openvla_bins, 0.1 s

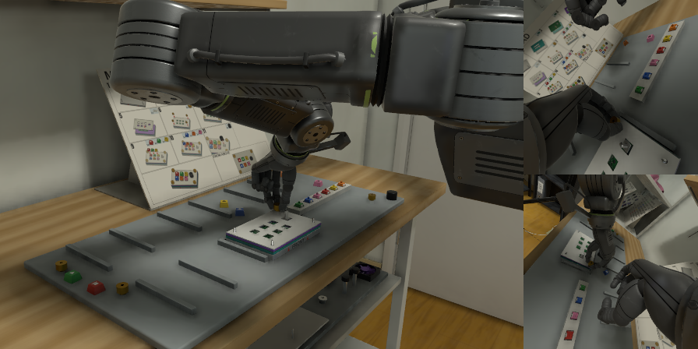R 99 -62 954, -3 96 29, -84 14 -52, 11, tips 15 23 90, 14 56 91, 6 36 62, -8 34 55, -18 33 50. L 29 53 879, -3 95 30, 46 28 -85, 8, tips 15 -28 104, 17 -49 105, 4 -47 105, -8 -35 55, -18 -34 49. Base. Camera 361, 3 -95 -30

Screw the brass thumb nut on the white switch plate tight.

128 128 128 128 128 128 33 128 128 128 128 128 128 128 128 128 128 128 128 128 128 128 128 128 128 128 128 128 0 128 128 128 128 128 128 129 127 128 128 128 128 128 128 128 128 128 128
